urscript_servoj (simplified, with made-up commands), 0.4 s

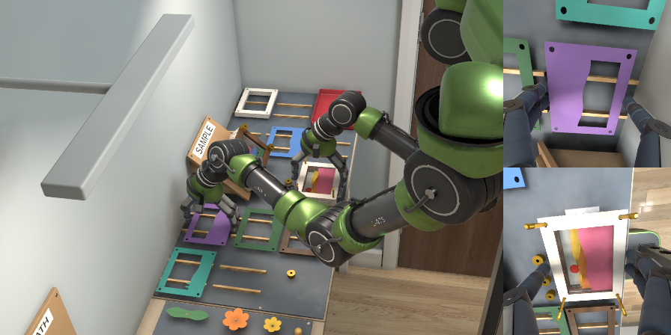R joints 20 -20 133 14 -75 160, 375 -301 40, 0 0 -100, -100 -1 0, 111, tips 0 -64 145, 12 64 147, -12 64 147. L joints -36 32 65 -25 -65 -139, 621 -117 16, 0 0 -100, 100 2 0, 105, tips 0 61 146, 12 -61 147, -12 -61 147. Torso joints 593. Base. Camera 158 946 1128, 24 -74 -63, -97 -24 -8
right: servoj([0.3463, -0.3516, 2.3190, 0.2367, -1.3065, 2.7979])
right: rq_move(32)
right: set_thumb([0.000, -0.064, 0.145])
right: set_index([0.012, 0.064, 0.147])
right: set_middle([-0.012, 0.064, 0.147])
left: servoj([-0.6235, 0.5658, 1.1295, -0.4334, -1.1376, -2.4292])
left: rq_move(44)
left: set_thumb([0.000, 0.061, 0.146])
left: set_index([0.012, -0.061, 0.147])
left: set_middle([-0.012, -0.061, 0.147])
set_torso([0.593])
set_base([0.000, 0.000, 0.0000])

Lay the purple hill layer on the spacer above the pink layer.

right: servoj([0.3485, -0.3401, 2.3490, 0.2356, -1.3472, 2.8059])
right: rq_move(27)
right: set_thumb([0.000, -0.066, 0.145])
left: servoj([-0.6241, 0.5641, 1.1326, -0.4349, -1.1373, -2.4286])
left: rq_move(74)
left: set_thumb([0.000, 0.056, 0.147])
left: set_index([0.012, -0.056, 0.148])
left: set_middle([-0.012, -0.056, 0.148])
set_base([0.000, 0.000, 0.0001])
